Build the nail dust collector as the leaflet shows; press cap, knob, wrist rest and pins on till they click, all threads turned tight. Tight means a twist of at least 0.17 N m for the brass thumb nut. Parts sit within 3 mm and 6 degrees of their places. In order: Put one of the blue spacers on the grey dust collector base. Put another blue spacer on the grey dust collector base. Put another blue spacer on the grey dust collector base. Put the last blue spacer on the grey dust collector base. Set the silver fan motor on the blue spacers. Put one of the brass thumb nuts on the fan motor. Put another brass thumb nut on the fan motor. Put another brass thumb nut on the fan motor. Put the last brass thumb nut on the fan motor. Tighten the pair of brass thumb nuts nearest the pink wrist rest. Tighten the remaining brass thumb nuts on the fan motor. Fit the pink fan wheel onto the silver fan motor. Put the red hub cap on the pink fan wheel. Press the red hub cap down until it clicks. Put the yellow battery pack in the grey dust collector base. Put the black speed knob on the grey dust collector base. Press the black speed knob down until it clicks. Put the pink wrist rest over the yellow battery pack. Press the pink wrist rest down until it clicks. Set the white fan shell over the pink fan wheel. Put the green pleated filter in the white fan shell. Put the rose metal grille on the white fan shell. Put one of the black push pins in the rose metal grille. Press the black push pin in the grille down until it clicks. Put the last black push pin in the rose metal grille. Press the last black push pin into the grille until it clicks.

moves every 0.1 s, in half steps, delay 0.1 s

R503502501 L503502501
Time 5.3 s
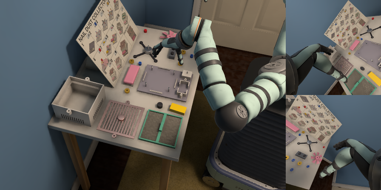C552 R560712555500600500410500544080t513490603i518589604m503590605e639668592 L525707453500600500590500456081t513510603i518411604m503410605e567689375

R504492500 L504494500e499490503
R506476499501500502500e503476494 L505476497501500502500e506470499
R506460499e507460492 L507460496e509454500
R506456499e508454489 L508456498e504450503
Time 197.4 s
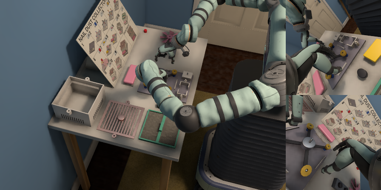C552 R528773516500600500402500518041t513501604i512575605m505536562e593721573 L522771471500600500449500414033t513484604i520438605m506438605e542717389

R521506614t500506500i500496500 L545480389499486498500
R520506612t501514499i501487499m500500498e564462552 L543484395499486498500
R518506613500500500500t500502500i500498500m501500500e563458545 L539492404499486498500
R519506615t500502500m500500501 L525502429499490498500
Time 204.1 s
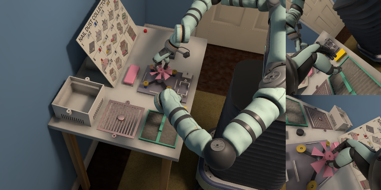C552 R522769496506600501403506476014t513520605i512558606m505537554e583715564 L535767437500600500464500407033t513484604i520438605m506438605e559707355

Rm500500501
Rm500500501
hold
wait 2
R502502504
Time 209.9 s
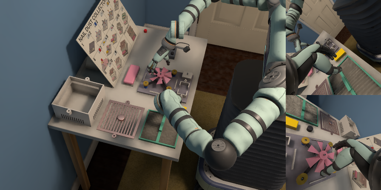C552 R521768499505600506414508449076t512495604i520582605m505587605e584713567 L535767435500600500464500407033t513484604i520438605m506438605e560706354

R481510612499536503500t500512500i500488500m500488500
R480510613499536503500t500513500i500488500m500488500
R482512614499538503500t500507500i500495500m500488500
R481512612499538503500t500505500i500495500m501489500
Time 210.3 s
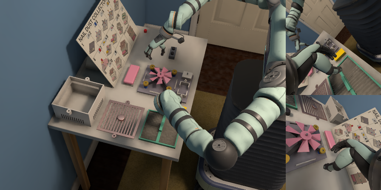C552 R517769522505600504404506473045t512511605i520566605m505571605e592711576 L535767435500600500464500407033t513484604i520438605m506438605e560706354

R481512612500538504500t500503500i500497500m501495500
R481510612502538504500t500503500m500496500
R481510612501536502500
R479510612500536504500t501507499i500496500m500495499
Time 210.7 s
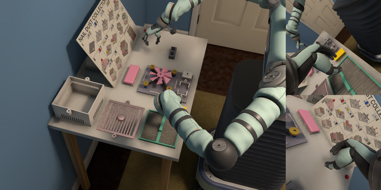C552 R512772547504600502400504502033t512516605i520562605m506562605e598711581 L535767435500600500464500407033t513484604i520438605m506438605e560706354

R480510611500538504500t500501500i500499500m500499500
R482512610500538504500
R482514605500536504500m500502500e489500492
R484516595501532502500i500501500
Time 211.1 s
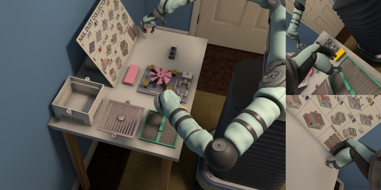C552 R507774572502600500405502530027t513519604i520560605m505559605e600712582 L535767435500600500464500407033t513484604i520438605m506438605e560706354

R488518566501524502500m500501500
R494520535501514502500
R499514514501506502500
hold
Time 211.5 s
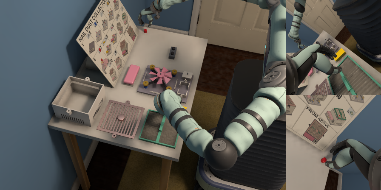C552 R505778587501600500412501547030t513518605i520561605m505561605e597714579 L535767435500600500464500407033t513484604i520438605m506438605e560706354

hold
hold
hold
hold
R501500497
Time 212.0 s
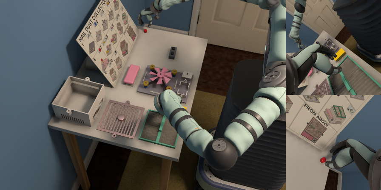C552 R504778588500600500412500547030t513518605i520561605m505561605e597714579 L535767435500600500464500407033t513484604i520438605m506438605e560706354

L500502500
R501500497
hold
hold
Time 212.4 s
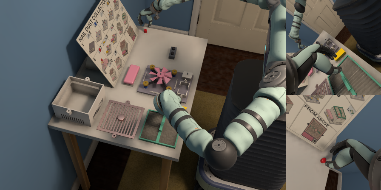C552 R504778588500600500412500547030t513518605i520561605m505561605e597714579 L535767435500600500464500407033t513484604i520438605m506438605e560706354

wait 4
R504524500
R504546500t500503500i500497500m500497500
R503546501i500499500m500499500 L503502501
R503534501t501508498i500497499m500497499
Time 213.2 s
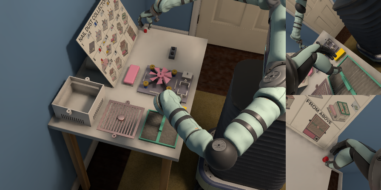C552 R504783588500600500412500547029t513519605i520560605m505560605e596717578 L535767435500600500464500407033t513484604i520438605m506438605e560706354

R504518498t500501500i500499500m500499500
Rt500504500i500498500m500498500
Rt500498501
Rt500502500
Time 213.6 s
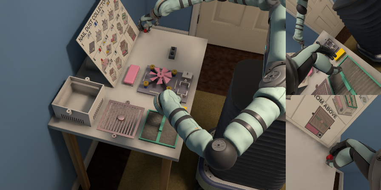C552 R505787588500600500412500547022t513523604i520558605m505558605e595719576 L535767435500600500464500407033t513484604i520438605m506438605e560706354

Rt500506498i500497499m500497499
Rt500504500i500496500m500496500
Rm500496500
Rt500501501i500497501m500497501
Rt500498500i500496500m500496500
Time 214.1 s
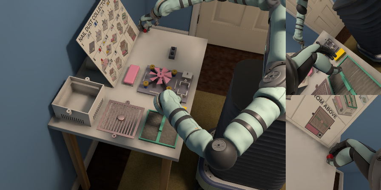C552 R504787588500600500412500547015t513527604i520554605m505555605e595719576 L535767435500600500464500407033t513484604i520438605m506438605e560706354

Ri500495500m500500501
Rt500501500i500499500m500499500
Rt500508499i500499500m500498499
Rt501511498i499499499m500497498
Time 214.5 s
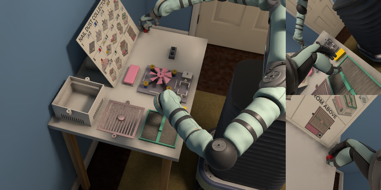C552 R504787588500600500412500547014t513525604i520551606m505553606e595719576 L535767435500600500464500407033t513484604i520438605m506438605e560706354

Rt501508498
Ri499496499
Rm500496499
hold
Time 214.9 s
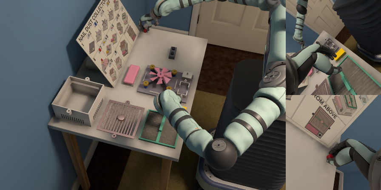C552 R505787588500600500412500547012t513528604i520552606m505553605e595719576 L535767435500600500464500407033t513484604i520438605m506438605e560706354

Rt500507498
R504498498
R505488488500498500500i500496498
R507476471500494500500t501508497
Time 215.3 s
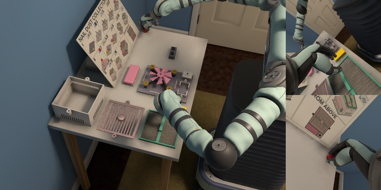C552 R505787587500600500412500547012t513528604i520552606m506552605e596719576 L535767435500600500464500407033t513484604i520438605m506438605e560706354

R514472438500486500500
R521476404500478500500t501509497i499496499m500496498
R524478389500474500500m500495498e507484512
R526478384497474499500
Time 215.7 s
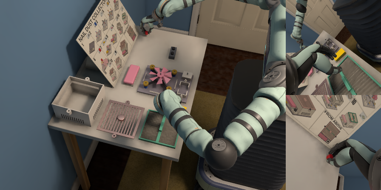C552 R507782574500600501408500538011t513528604i521551605m506552605e599717580 L535767435500600500464500407033t513484604i520438605m506438605e560706354

R526478384497474499500i499495498
R524478385499474498500
R524478385499474498500
R526480384499474498500
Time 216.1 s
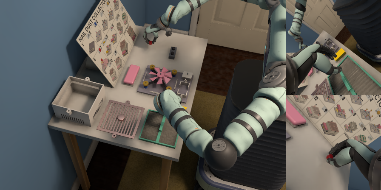C552 R511777552500600500402500522011t513528604i520551605m506552605e598715580 L535767435500600500464500407033t513484604i520438605m506438605e560706354

R525480386499474498500
R525478386497474499500e467492472
R525478386497474499500
R524480389499474498500
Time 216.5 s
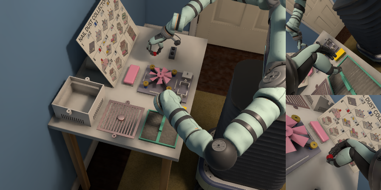C552 R517772524501600500400501500011t513528604i520551605m506552605e593715576 L535767435500600500464500407033t513484604i520438605m506438605e560706354

R523484392499476498500
R522488402499478498500
R516498430498484501500
R510508460498490501500
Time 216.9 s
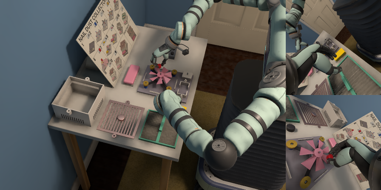C552 R522768500502600500402502481011t513528604i520551605m506552605e585715567 L535767435500600500464500407033t513484604i520438605m506438605e560706354

R507508483
hold
R503502501
hold
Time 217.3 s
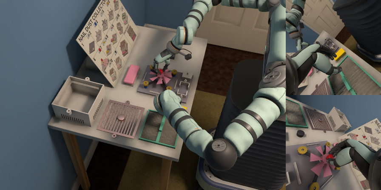C552 R523769495502600500403501477011t513528604i520551605m506552605e583717564 L535767435500600500464500407033t513484604i520438605m506438605e560706354

Rt502510497i499496499m499495498
hold
R502502504
R502502504500498500500
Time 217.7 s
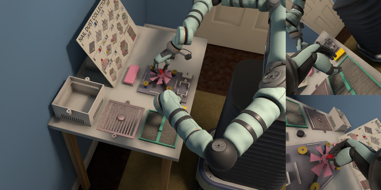C552 R523769494502600500403501477011t513528604i520552605m505552605e583717564 L535767435500600500464500407033t513484604i520438605m506438605e560706354

hold
R504500503500500500500
hold
hold
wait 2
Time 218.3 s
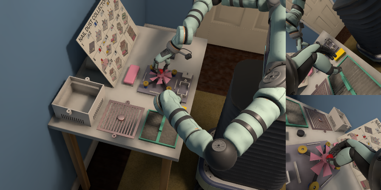C552 R523769495502600500403502477011t514528604i520552605m505552605e584717564 L535767435500600500464500407033t513484604i520438605m506438605e560706354

hold
R500502500t500509497i499495498
hold
R502504499497500499500
R502510499
R503512501
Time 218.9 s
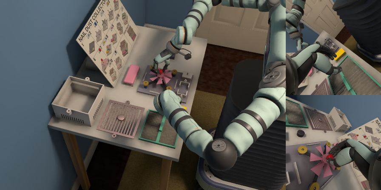C552 R523769495502600499403502477011t513528604i520551605m505552605e583717564 L535767435500600500464500407033t513484604i520438605m506438605e560706354

R501512502
R501512502
R503510501
hold
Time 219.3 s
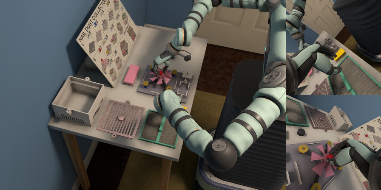C552 R523772495502600499403502477011t513528604i520551605m505552605e584718564 L535767435500600500464500407033t513484604i520438605m506438605e560706354

hold
Rt500507498i499496499m500497499
Rt500502500i500499500m500499500
R503500501t500499500i500501500m500501500
Rt500499500i500501500m500501500
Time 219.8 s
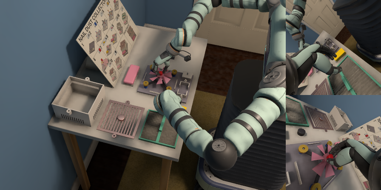C552 R523772495502600499403502477012t513527604i520552605m505552605e584719564 L535767435500600500464500407033t513484604i520438605m506438605e560706354

Rt500498500i500502500m500502500
R501500502t500498500i500503500m500503500
R501494502t500494500i500506500m500507500
R503490501t500493500i500506500
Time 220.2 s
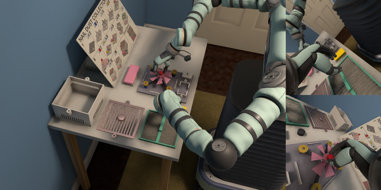C552 R523772495502600499403502477016t513525604i520554605m505554605e584719564 L535767435500600500464500407033t513484604i520438605m506438605e560706354

R503486501
R503484501
R503490501i500501500
hold
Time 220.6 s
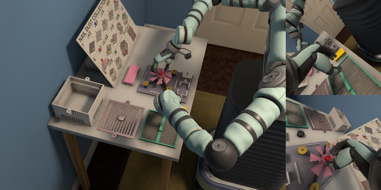C552 R523768495502600499403502477028t513519604i520560605m505560605e584717564 L535767435500600500464500407033t513484604i520438605m506438605e560706354

hold
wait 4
R493500499
R483500498
R480500497501500502500
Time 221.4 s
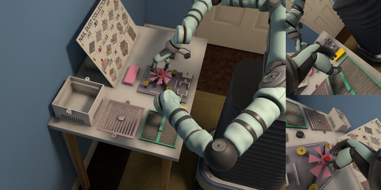C552 R521768494502600499403502477029t513519604i520560605m505560605e583716564 L535767435500600500464500407033t513484604i520438605m506438605e560706354

R479500495502500504500
R483504498502500504500
R491510500502500504500
R497512499
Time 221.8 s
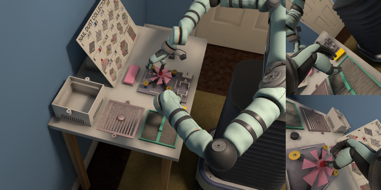C552 R517768494501600500403501477029t513519604i520560605m505560605e581716561 L535767435500600500464500407033t513484604i520438605m506438605e560706354

R500510500
R501512502
R502516504
R502518504
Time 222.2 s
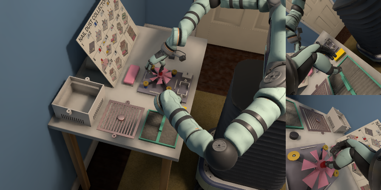C552 R516769493500600500403500476029t513518604i520560605m505560605e581717560 L535767435500600500464500407033t513484604i520438605m506438605e560706354

R502520504t500500501
hold
hold
R501512502t500500501
